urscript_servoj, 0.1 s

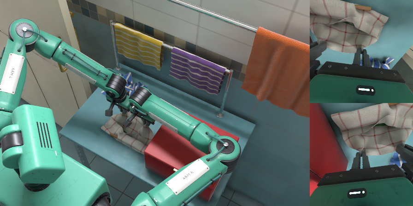R joints 86 23 -94 106 -103 85 -96, 544 -24 76, 14 0 -99, 0 100 0, 7. L joints 112 25 -125 111 92 -59 82, 543 96 76, 14 1 -99, -1 100 1, 7. Torso joints 561. Base. Camera -87 -480 1328, 48 31 -82, 53 -85 -1
servoj([1.5001, 0.4013, -1.6377, 1.8450, -1.8059, 1.4780, -1.6830]) # right
rq_move(238) # right
servoj([1.9470, 0.4355, -2.1846, 1.9353, 1.6011, -1.0286, 1.4326]) # left
rq_move(239) # left
set_torso([0.561])
set_base([0.000, 0.000, 0.0000])

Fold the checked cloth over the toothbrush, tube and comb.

servoj([1.5099, 0.4080, -1.6405, 1.9078, -1.8328, 1.4878, -1.6261]) # right
rq_move(240) # right
servoj([1.9735, 0.4466, -2.1884, 2.0081, 1.5426, -1.0214, 1.5145]) # left
rq_move(241) # left
set_base([0.000, 0.000, -0.0004])
